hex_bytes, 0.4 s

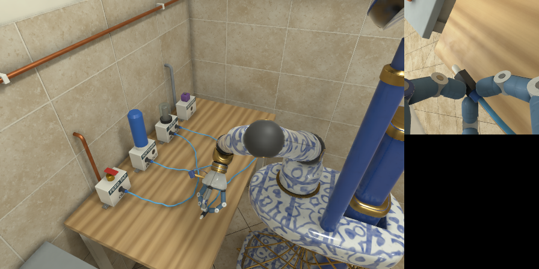R -13 810 568, -31 71 -63, 31 70 64, 13, tips 0 -15 131, 14 6 132, -12 5 132. Camera 907, -2 63 78, 100 3 0

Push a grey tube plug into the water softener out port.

B0F9735E8915A8CA5AFFF8008008007FD7F4800800800800
